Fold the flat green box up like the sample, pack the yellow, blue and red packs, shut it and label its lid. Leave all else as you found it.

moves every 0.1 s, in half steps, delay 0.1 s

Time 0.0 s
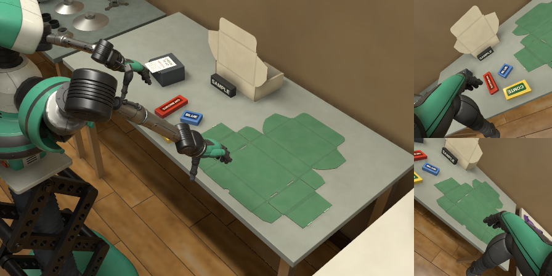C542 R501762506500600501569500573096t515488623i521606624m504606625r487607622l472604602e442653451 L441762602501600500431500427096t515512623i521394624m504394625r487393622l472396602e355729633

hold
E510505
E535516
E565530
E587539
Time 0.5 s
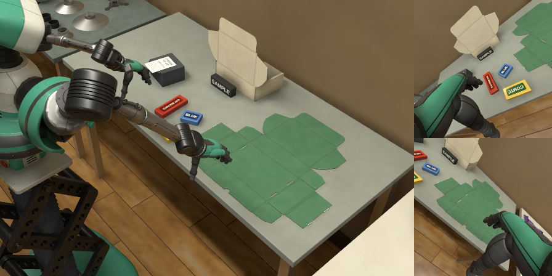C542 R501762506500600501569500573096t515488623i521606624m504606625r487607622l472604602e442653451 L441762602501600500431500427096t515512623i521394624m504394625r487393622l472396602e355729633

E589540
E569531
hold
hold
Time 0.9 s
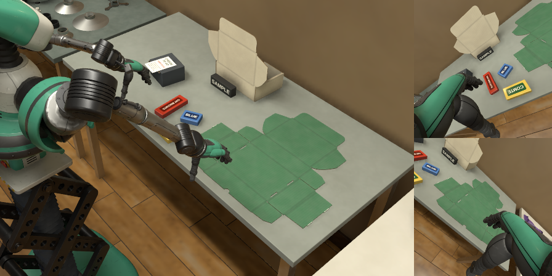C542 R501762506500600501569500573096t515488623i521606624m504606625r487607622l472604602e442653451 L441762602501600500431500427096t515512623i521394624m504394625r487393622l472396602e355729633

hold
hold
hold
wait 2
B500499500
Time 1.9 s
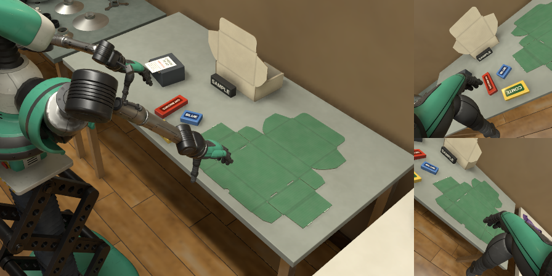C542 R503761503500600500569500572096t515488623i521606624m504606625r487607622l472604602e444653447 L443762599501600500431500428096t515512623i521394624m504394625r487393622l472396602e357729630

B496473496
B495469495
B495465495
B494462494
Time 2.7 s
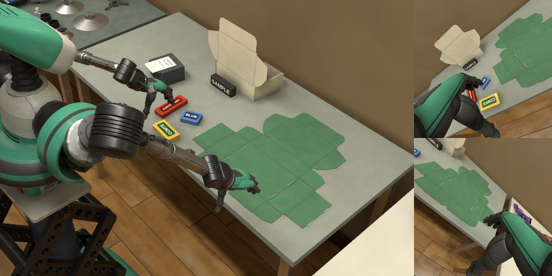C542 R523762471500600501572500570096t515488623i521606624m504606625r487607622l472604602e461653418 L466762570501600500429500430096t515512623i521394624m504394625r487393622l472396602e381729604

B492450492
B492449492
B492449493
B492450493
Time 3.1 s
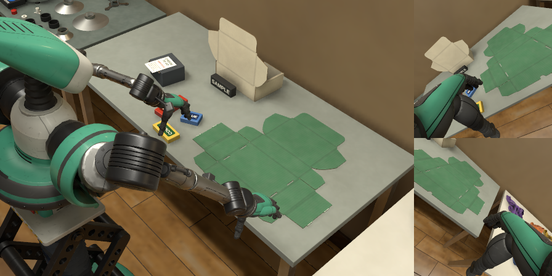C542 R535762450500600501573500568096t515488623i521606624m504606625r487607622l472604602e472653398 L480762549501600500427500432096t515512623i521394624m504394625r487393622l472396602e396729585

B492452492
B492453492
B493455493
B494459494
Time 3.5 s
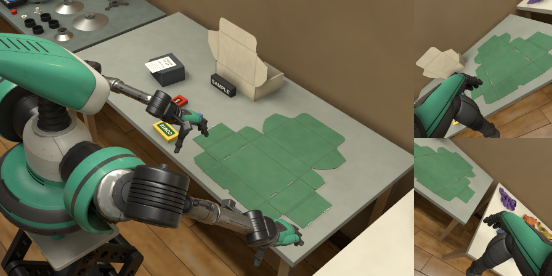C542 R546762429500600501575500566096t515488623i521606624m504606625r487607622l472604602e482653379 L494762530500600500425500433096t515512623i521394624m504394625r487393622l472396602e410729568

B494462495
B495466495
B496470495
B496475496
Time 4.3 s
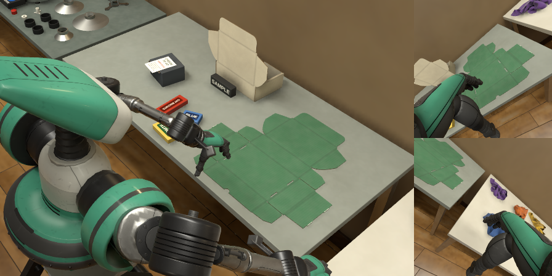C542 R557762407500600501576500565096t515488623i521606624m504606625r487607622l472604602e492653358 L507762509500600500424500435096t515512623i521394624m504394625r487393622l472396602e425729549

hold
hold
hold
hold
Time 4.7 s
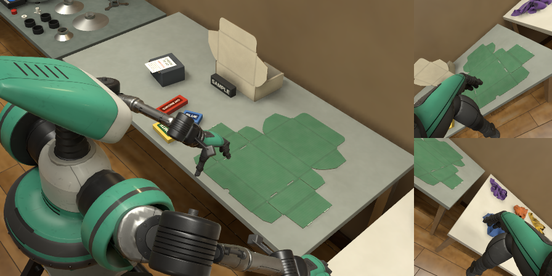C542 R557762408500600501576500565096t515488623i521606624m504606625r487607622l472604602e492653358 L507762510501600500424500435096t515512623i521394624m504394625r487393622l472396602e425729549

hold
hold
hold
hold
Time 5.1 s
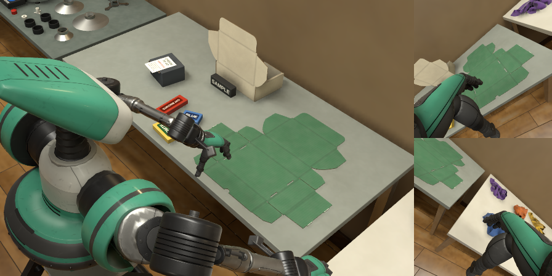C542 R557762407500600501576500565096t515488623i521606624m504606625r487607622l472604602e492653358 L507762509501600500424500435096t515512623i521394624m504394625r487393622l472396602e425729549

hold
R502500504501500498500
R508500512505498497500
R516500521510498495500
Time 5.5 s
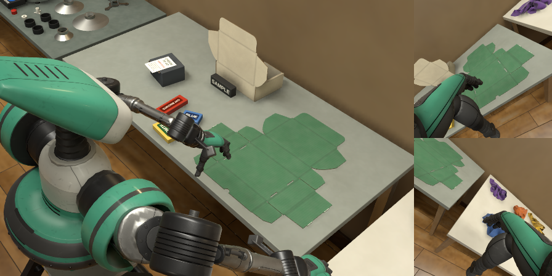C542 R558762409501600502576498565096t515488623i521606624m504606625r487607622l472604602e492654357 L507762509501600500424500435096t515512623i521394624m504394625r487393622l472396602e425729549

R522498529514500493500
R532494537517502489500
R545488543523506485500
R557482548525510482500e523556470
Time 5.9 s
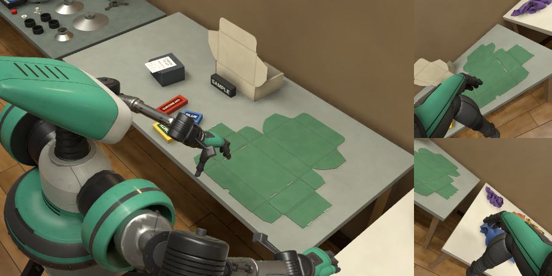C542 R565760417509598515576483562096t515488623i521606624m504606625r487607622l472604602e496661353 L507762509501600500424500435096t515512623i521394624m504394625r487393622l472396602e425729549

R564480551528512482500e527568468
R570480551528516482500e532576472
R571480552527520484500e535584477
R570482554526522488500e537590484
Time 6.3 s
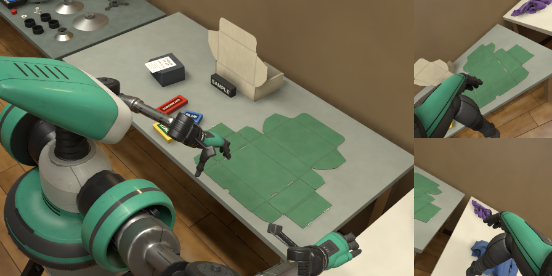C542 R581756429524591533579462547096t515488623i521606624m504606625r487607622l472604602e503677347 L507762509501600500424500435096t515512623i521394624m504394625r487393622l472396602e425729549

R564486557525524492500e541594495
R561490562522524495500e545598506
R551498569519524503500e549598520
R539504578515520510500e551594535
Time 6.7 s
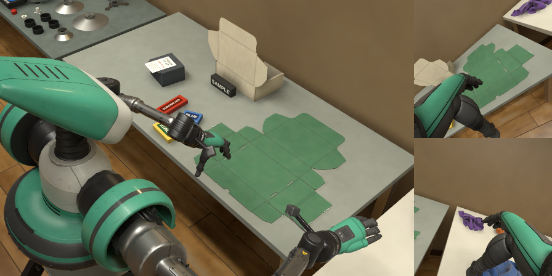C542 R594753442532584543585455526096t515488623i521606624m504606625r487607622l472604602e512698348 L507762509501600500424500435096t515512623i521394624m504394625r487393622l472396602e425729549

R525510589511516517500e551592548
R507512600508510522500e551584564
R492510609502502523500
R488508605492494519500
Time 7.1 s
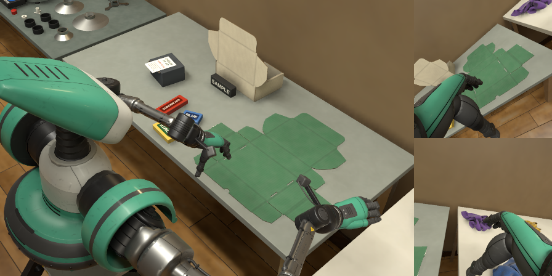C542 R596756463521586545593468517096t515488623i521606624m504606625r487607622l472604602e523716361 L507762509501600500424500435096t515512623i521394624m504394625r487393622l472396602e425729549

R487506593483490514500e537558586
R483504585475486511500e530552588
R475504579473484511500e523542590
R466502574473480511500e517534588
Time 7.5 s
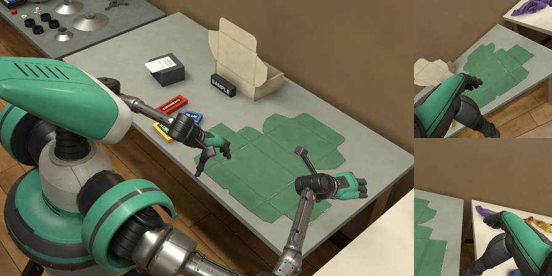C542 R592758482508595532593482531096t515488623i521606624m504606625r487607622l472604602e530727381 L507762509500600500424500435096t515512623i521394624m504394625r487393622l472396602e425729549

R458500569475476511500e511526583
R451498564477474512500e506522576
R452494557480474512500e505514572
R453496549483476511500e501510564
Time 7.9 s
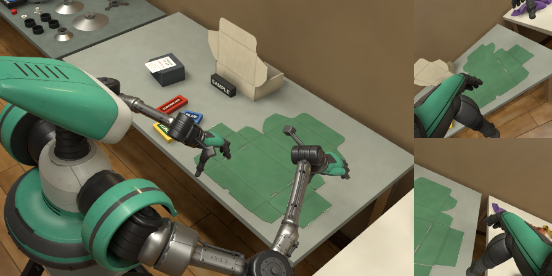C542 R581758495495599515586497550096t515488623i521606624m504606625r487607622l472604602e532731398 L507762509500600500424500435096t515512623i521394624m504394625r487393622l472396602e425729549

R457494542485478508500e498508556
R462492533489480507500e497504544
R469494524490484505500e497502534
R479494516493488505500e498502524
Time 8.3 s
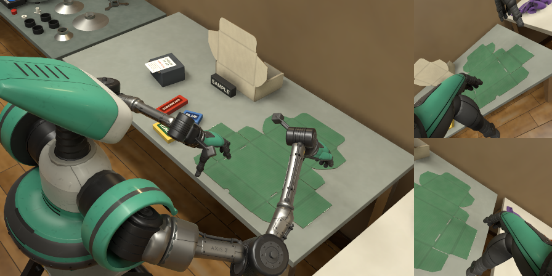C542 R573756502488599504578507562096t515488623i521606624m504606625r487607622l472604602e532732408 L507762509501600500424500435096t515512623i521394624m504394625r487393622l472396602e425729549

R488498508
L500498500
hold
hold
hold
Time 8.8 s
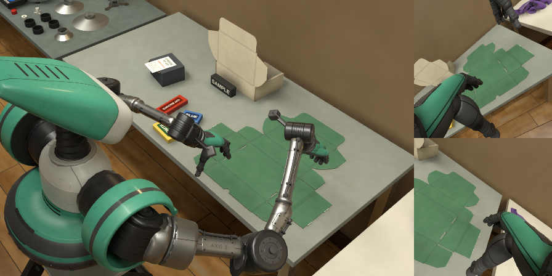C542 R571756503486599502576509564096t515488623i521606624m504606625r487607622l472604602e531733410 L507762509501600500424500435096t515512623i521394624m504394625r487393622l472396602e425729549

L500502500
R499510502e496518505 L500510500e499532492
R499528502e495542509 L500526500e500570484
R500544500499498502500e497560510 L500542500e501590483
R500552500e497568510 L500550500499500502500e503596481
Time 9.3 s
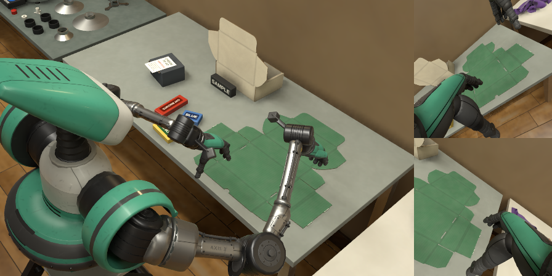C542 R571761503486599502576509564096t515488623i521606624m504606625r487607622l472604602e531741411 L507766509500600500424500435096t515512623i521394624m504394625r487393622l472396602e424741546

R502552501e498566509 L501550498e501590483
R500544500e502558507 L501544498e503578487
R498540499e502554507 L500540500e505572488
R500536500e502554507 L500536500e506568490
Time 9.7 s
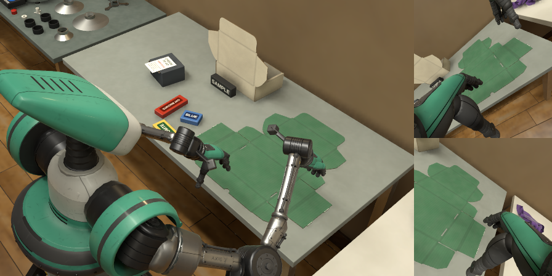C542 R571772503486599502576510565096t515488623i521606624m504606625r487607622l472604602e530754413 L507777509500600499424499435096t515512623i521394624m504394625r487393622l472396602e425759543

R499536502e504552508 L500536500e508568488
R499536502e505552507 L500536500e507570485
R500534500e504554508 L498534499e507574482
R498524499e504554511 L500526497501500498500e512572479
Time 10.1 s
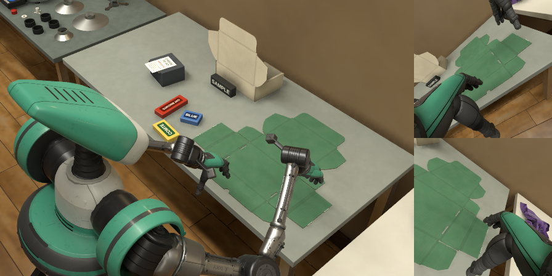C542 R571780503486599502576509565096t515488623i521606624m504606625r487607622l472604602e531766414 L507786510500600499424499435096t515512623i521394624m504394625r487393622l472396602e427775540

R498508499e504540511 Le514560478
R500496500501500498500e502518507
hold
hold
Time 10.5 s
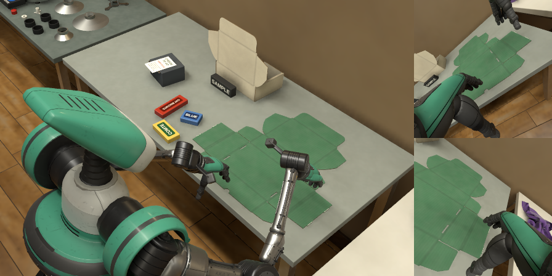C542 R572782503486599502576509565096t515488623i521606624m504606625r487607622l472604602e532771416 L507788509500600500424500435096t515512623i521394624m504394625r487393622l472396602e429783537

L497502500
hold
R503506503 L502502513
R508508506499500502500 L504504529497500500500
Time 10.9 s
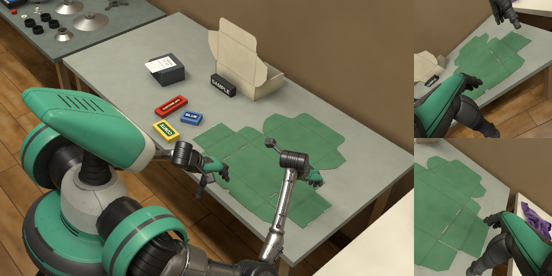C542 R571782503487599503576508565096t515488623i521606624m504606625r487607622l472604602e532771416 L507788510500600500424500435096t515512623i521394624m504394625r487393622l472396602e428782537

R511510509 L507506553
R512512510 L511508574497500500500
R518516513497500500500 L513510590494500500500
R523520517 L514512601493500502500
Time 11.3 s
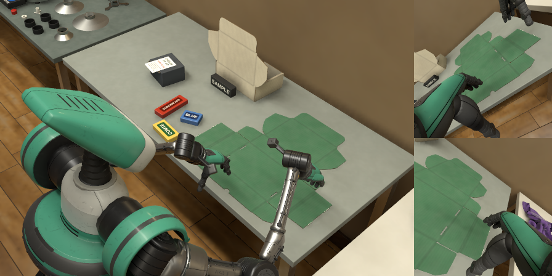C542 R574784505486599502575510565096t515488623i521606624m504606625r487607622l472604602e532770419 L509789523500600497424498435096t515512623i521394624m504394625r487393622l472396602e422781542

R523522519499500502500 L515512607493500502500
R526522519499502502500 L515512607494500500500
R527524520497500503500 L515512607494498500500
R527524520 L515510607494498500500
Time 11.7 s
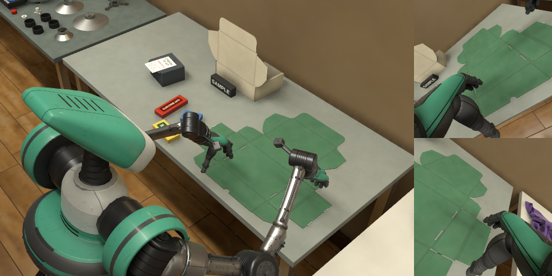C542 R579789510484599500576512564096t515488623i521606624m504606625r487607622l472604602e532768424 L512792546498600492424493435096t515512623i521394624m504394625r487393622l472396602e418778547

R527528520499500502500 L515510607496500502500
R529528522 L515512607496500502500
R524528521499500502500 L515512607494500500500
R520526514 L516512605
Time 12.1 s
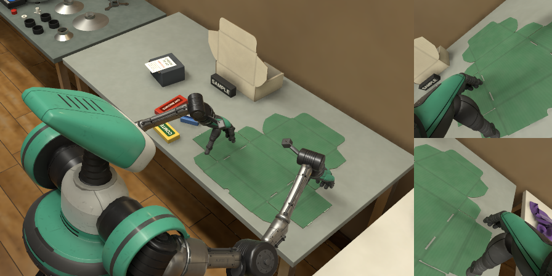C542 R586795514482598499575514564096t515488623i521606624m504606625r487607622l472604602e531765431 L515795569496599487424489435096t515512623i521394624m504394625r487393622l472396602e420773550

R517528511497500500500 L516512602497498500500
R515528510 L515514599494498500500
R511526509 L515522588
R507520504 L510530572497500500500
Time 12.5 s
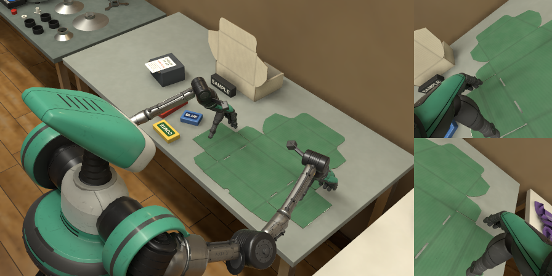C542 R589801517481598497575516564096t515488623i521606624m504606625r487607622l472604602e531763435 L518798591496598483425485436096t515512623i521394624m504394625r487393622l472396602e427765551

R503518503 L507534548
R502516501 L505532525
R503518500 L502530510
R501520498 L502524501
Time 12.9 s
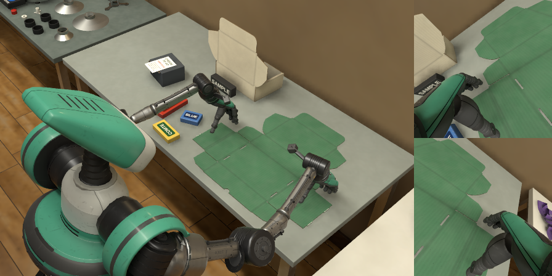C542 R590805518482598497575516564096t515488623i521606624m504606625r487607622l472604602e530764436 L519805601495598481425484436096t515512623i521394624m504394625r487393622l472396602e431763551

R498520499 L501522498
R498520499 L501520498
R500514500 L500516500
R498510499
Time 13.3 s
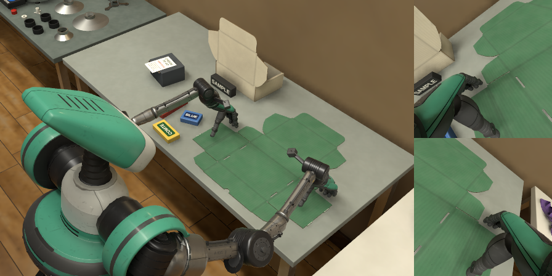C542 R590809518482598498575515564096t515488623i521606624m504606625r487607622l472604602e529765436 L520810601495598482425485436096t515512623i521394624m504394625r487393622l472396602e432764550

hold
hold
L500504500
Rm500502501 L500508500
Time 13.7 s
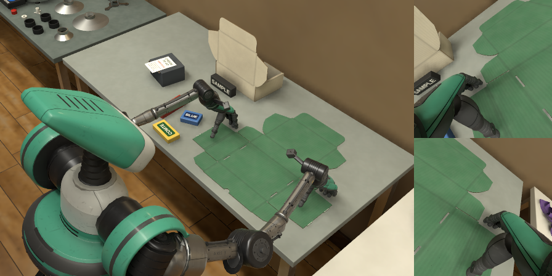C542 R590809518483599498575514564096t515488623i521606624m504605625r487607622l472604602e529765436 L519810601496598482425485436096t515512623i521394624m504394625r487393622l472396602e432764550

L500508500
L500508500
hold
hold
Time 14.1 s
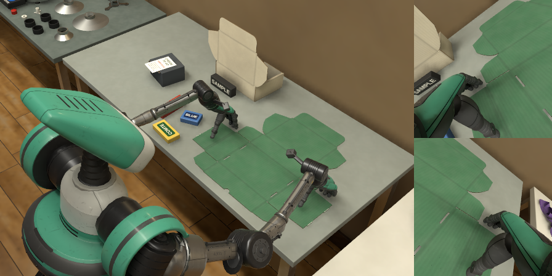C542 R590809518483599498575514564096t515488623i521606624m504606626r487607622l472604602e529765436 L519810601496598483425486436096t515512623i521394624m504394625r487393622l472396602e431765550

R492508494 L492508494
R484508484 L484508484
R472508474m501500500 L474506475497500503500
R464508465m500497500 L463506466
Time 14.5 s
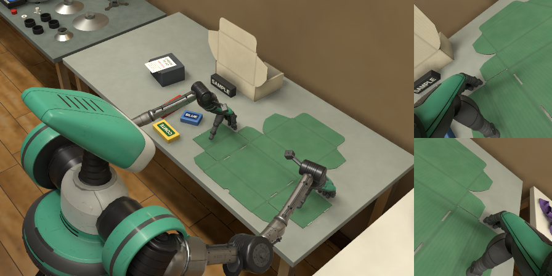C542 R587809515483599498575514564096t515488623i521606624m504611625r487607622l472604602e529769431 L517810598496599483425486436096t515512623i521394624m504390624r487393622l472396602e426768550

R460506458m500495501 L458506460m500505502
R457506455m500493501 L457506455e444524505
R455506454498502506500m500493502 L457506455m500506502
R455506454m500493502 L455508454m500506502
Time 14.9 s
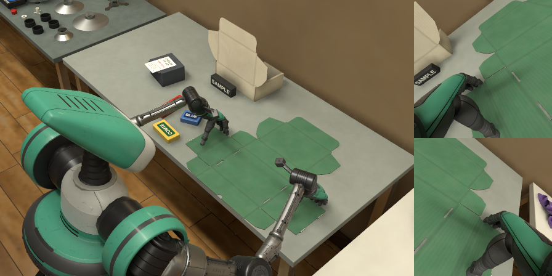C542 R578809506483599499576514564096t515488623i521606624m505610624r487607622l472604602e527776419 L508810589497599484425487435096t515512623i521394624m504391625r487393622l472396602e414774551

R455506454m499493502 L455508454m500506501
R455506454m499493502e492512444 L456508453m500507501
R455506454m499493501 L456508453
R456506453 L457508455m499506501
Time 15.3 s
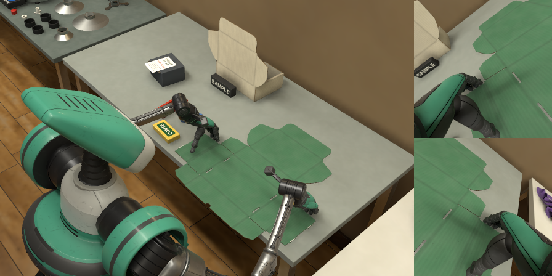C542 R569809497483599499576514564096t515488623i521606624m504606625r487607622l472604602e525780406 L499810580497599484425487435096t515512623i521394624m504393625r487393622l472396602e402778550

R458506457 L460508458
R461506462 L461508462
R470506470 L469508469
R478504476 L478508476
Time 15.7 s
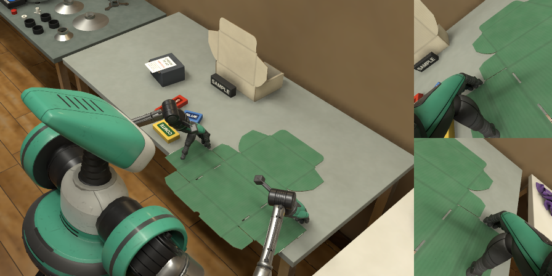C542 R562809489483599498576514564096t515488623i521606624m504605625r487607622l472604602e523781397 L491810572497599484425487436096t515512623i521394624m504394625r487393622l472396602e393779549

R488504487m499497501 L488508487m500505502
hold
R498506499m500498501
hold
R498500499m500499501 L500504497
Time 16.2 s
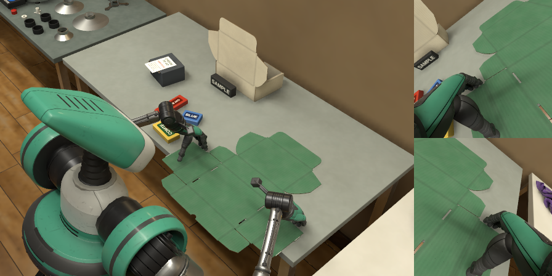C542 R560809487482598498576515564096t515488623i521606624m504605625r487607622l472604602e522781395 L490810571497599484425487436096t515512623i521394624m504393625r487393622l472396602e392779548

R498472499 L498476499
R500440500 L498442499m500505501
R500420500m500501500 L500420500m500499499
R500422500m500502499 L498424499m500496499
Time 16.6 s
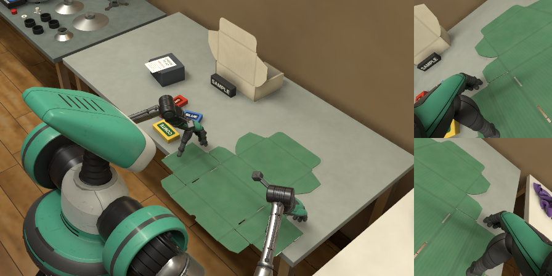C542 R560799487482598497575516564096t515488623i521606624m504604626r487607622l472604602e525779398 L490800570495598483425485436096t515512623i521394624m504398627r487393622l472396602e394776551

R500452500 L498452499
R500484500 L500484500m500497499
Rm500501500
hold
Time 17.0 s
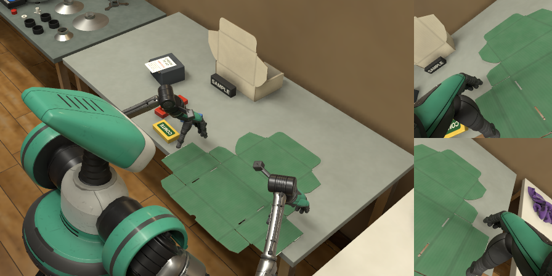C542 R560792487481598497575516564096t515488623i521606624m504606625r487607622l472604602e527777399 L490794570495598482425485436096t515512623i521394624m504394625r487393622l472396602e396775552

B499500500
B492502499
B481506497
B476508497
